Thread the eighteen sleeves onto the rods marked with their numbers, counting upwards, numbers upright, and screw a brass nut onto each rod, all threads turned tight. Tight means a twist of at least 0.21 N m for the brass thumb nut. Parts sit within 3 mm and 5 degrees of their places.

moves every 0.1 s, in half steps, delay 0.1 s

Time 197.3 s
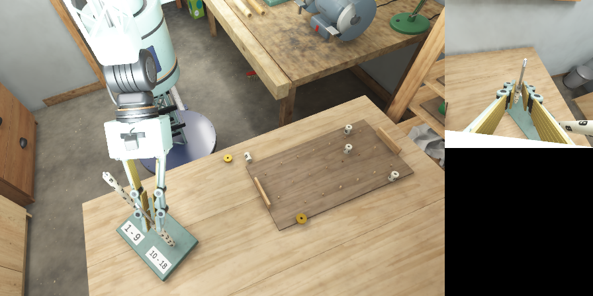C554 R443652310499574433400500502017e440472377

R500516498
R500506500
hold
hold
R500500500500500500514
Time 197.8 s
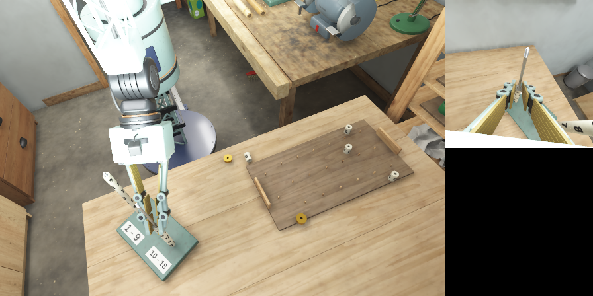C554 R443655310499574433400500502017e441474376

hold
hold
hold
hold
hold
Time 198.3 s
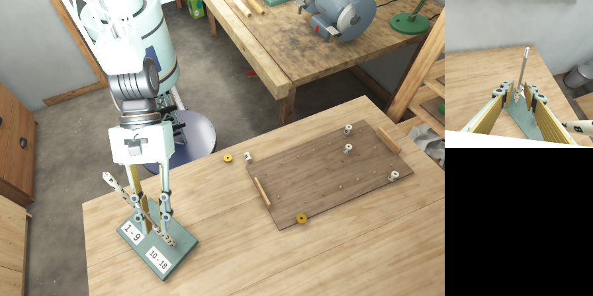C554 R443655310499574433400500502032e440474376

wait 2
R500500508
R499500520
R502498542
R506500561
R522502571500496500500
R542506565500494500500
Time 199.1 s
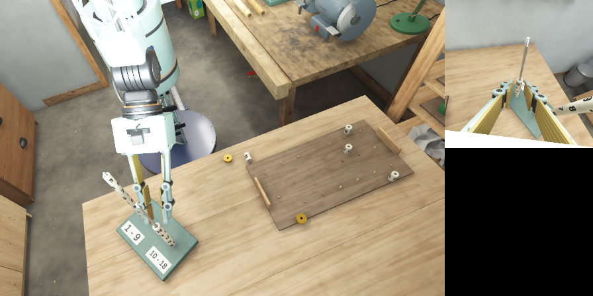C554 R444654321500574433400500501032e445474378

R568508549500490502500
R589510531501488502500
R600510520502486500500
R603508516502484500500
R605508517500482498500
